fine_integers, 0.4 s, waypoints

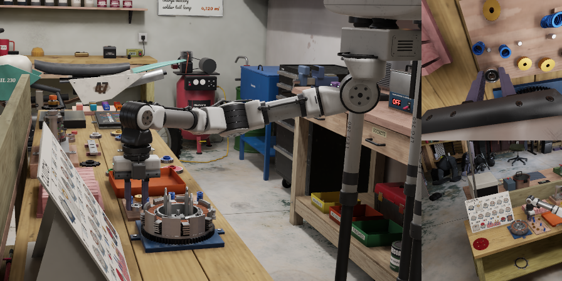R 875 -41 33, 1 -1 -100, -98 18 -1, 27. Base. Camera 1329 1306 511, -43 -88 -22, -90 43 2
87500,-4058,3314,20131,-24115,139,2739,0,0,0

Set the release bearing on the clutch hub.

87128,-2972,9537,22930,-21482,81,94,5,-1,0
